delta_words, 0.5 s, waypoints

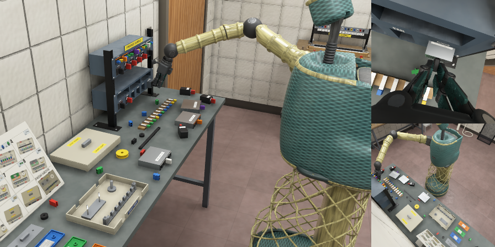R -138 855 2159, -34 93 12, 34 0 94, 12. Base. Camera 1851, 2 46 89, 100 -4 0

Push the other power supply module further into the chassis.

R left 44 up 2 away 16 tipleft 1 close 12 B500500499
